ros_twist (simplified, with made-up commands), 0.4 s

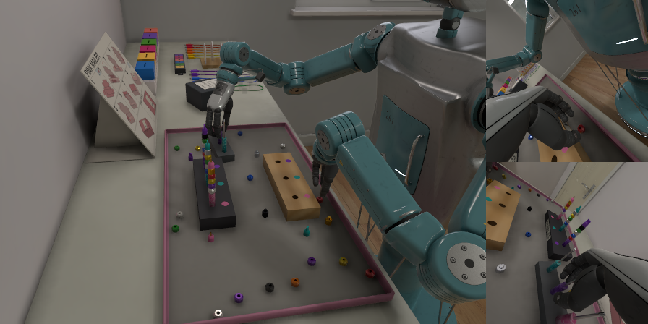R 575 -218 71, 0 0 -100, 64 77 0, 26, tips 15 26 124, 24 67 125, 6 67 125. L 370 64 54, 0 0 -100, 18 98 0, 27, tips 15 -26 124, 24 -68 125, 6 -68 125. Base. Camera 686 693 547, -17 -83 -54, -98 18 3

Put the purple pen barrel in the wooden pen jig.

right_twist: {linear: {x: 0.000, y: 0.000, z: 0.000}, angular: {x: 0.00, y: 0.00, z: 0.00}}
right_gripper: {position: 0.012}
right_thumb: {thumb_x: 0.000, thumb_y: 0.013, thumb_z: 0.000}
right_index: {index_x: 0.000, index_y: -0.016, index_z: 0.000}
right_middle: {middle_x: 0.000, middle_y: -0.017, middle_z: 0.000}
left_twist: {linear: {x: 0.000, y: 0.000, z: 0.000}, angular: {x: 0.00, y: 0.00, z: 0.00}}
left_gripper: {position: 0.027}
left_thumb: {thumb_x: 0.000, thumb_y: 0.000, thumb_z: 0.000}
left_index: {index_x: 0.000, index_y: 0.000, index_z: 0.000}
left_middle: {middle_x: 0.000, middle_y: 0.000, middle_z: 0.000}
cmd_vel: {linear: {x: 0.000, y: 0.000}, angular: {z: 0.000}}
